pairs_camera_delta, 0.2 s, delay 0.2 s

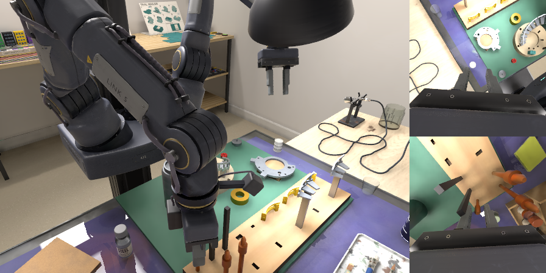R -13 198 463, 0 86 51, 18 50 -85, 26. L 222 -138 803, 4 99 10, -100 5 -8, 35. Base. Camera 488, 0 -86 -51

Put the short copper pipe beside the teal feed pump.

R: position x=+0 y=-1 z=+0 grip=-15 | L: position x=+0 y=+0 z=+0 | base forward=+0 left=+0 turn_left=+0.0
